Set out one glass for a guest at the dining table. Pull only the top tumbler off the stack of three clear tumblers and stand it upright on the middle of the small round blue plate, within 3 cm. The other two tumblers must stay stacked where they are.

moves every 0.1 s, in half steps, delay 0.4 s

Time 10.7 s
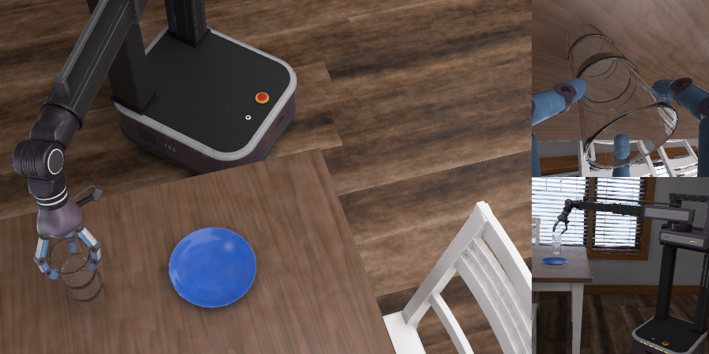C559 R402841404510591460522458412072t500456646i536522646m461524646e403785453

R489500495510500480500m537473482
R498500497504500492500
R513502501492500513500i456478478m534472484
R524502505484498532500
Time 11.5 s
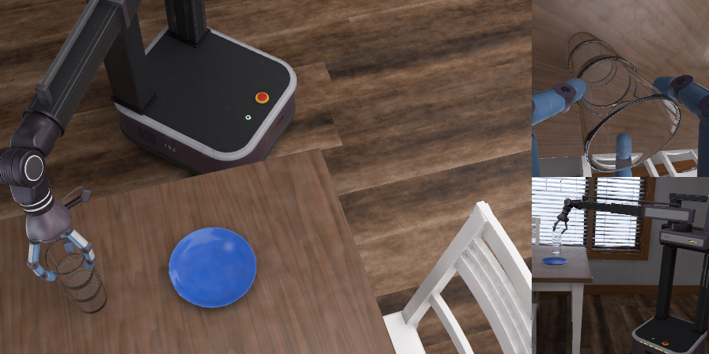C559 R402841404512591461522460411072t500457645i536523646m461524646e399785451

R486502495497500485500i469472485m546478480
R472500493497502462500
R467500489508502450500i469472484m547477478
R472498488516502451500t500531490i466471482
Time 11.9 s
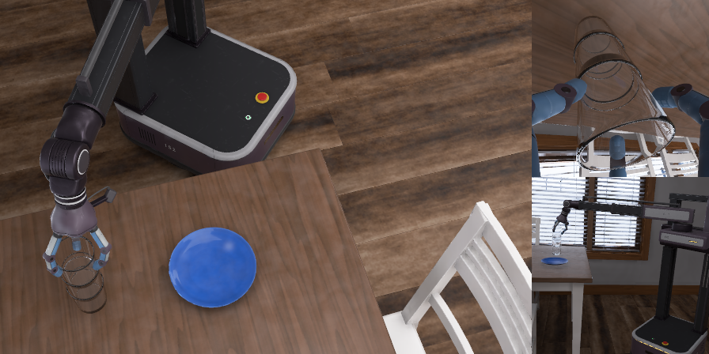C559 R405842405496592461529463412071t500457645i530524643m456521647e414785454

R481498491514500465500i462472479m541473480
R492498496504500485500i458475478m536472483
R511500502491498511500i456477478m533472485
R525500507482498533500
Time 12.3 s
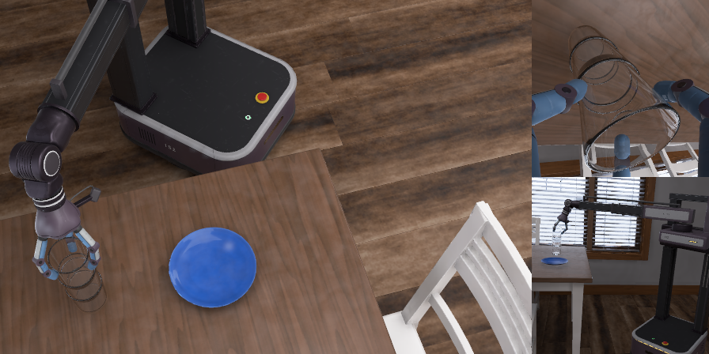C559 R400842404519592465518461410071t500457645i538521647m464525645e396785449

R532502506484498549500i455476476m534472484
R528500504492498553500i457475477m536472483
R520500500496498538500i461474479m540472480
R505500496497500517500i466473482m543475480
